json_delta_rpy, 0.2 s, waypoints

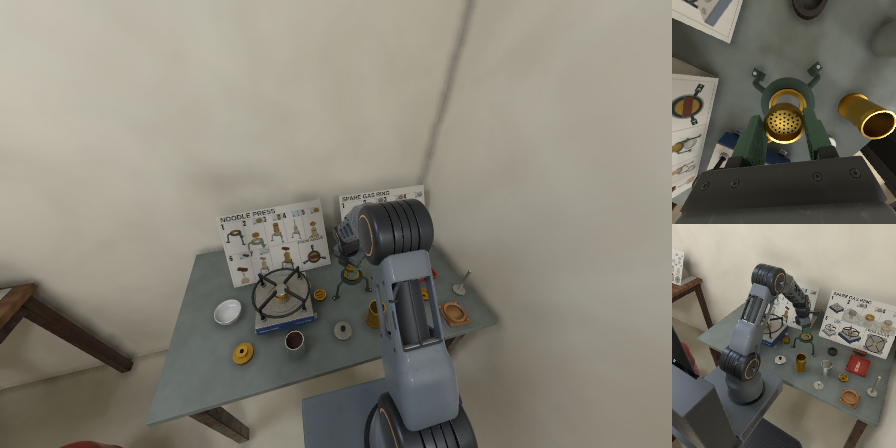R 547 -23 156, 13 -15 -98, -74 -67 0, 46. Base. Camera 23 148 803, 75 -16 -64, -21 -98 0

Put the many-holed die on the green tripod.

{"arm": {"position": {"x": -1.0, "y": -2.3, "z": -14.1}, "grip": 0.38}}
